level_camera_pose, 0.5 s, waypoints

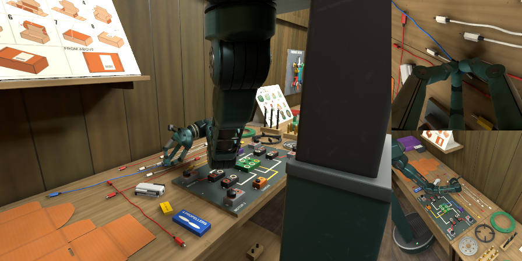R -131 361 835, -62 75 -23, 67 65 34, 3, tips 0 -6 151, 11 6 151, -10 6 151. Base. Camera 396, -1 27 96, 100 3 0
R467590459438575477567565534003t500500500i500500500m500500500 B500500500

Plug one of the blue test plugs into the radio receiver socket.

R469594460438575477567565534000i498499499m503499499
